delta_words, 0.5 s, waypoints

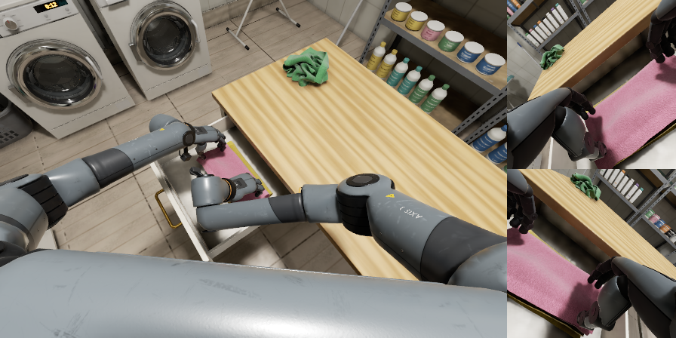R -36 731 302, 0 100 0, 82 0 57, 55, tips 16 11 123, 27 82 125, 6 83 124, -16 83 121. L -149 735 464, 1 100 0, -82 0 -58, 55, tips 17 -11 124, 27 -82 125, 6 -82 125, -16 -83 121. Base. Head 5 62. Camera 1482, 0 88 47, 100 0 0

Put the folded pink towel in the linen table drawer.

R left 8 down 21 near 6 tipaway 2 tipright 2 close 6t500505500i500498500m500498500r500498500 L left 9 down 20 near 9 tipaway 2 tipright 2 close 6t500496500i500502500m500502500r500502500 B500500500 E499500
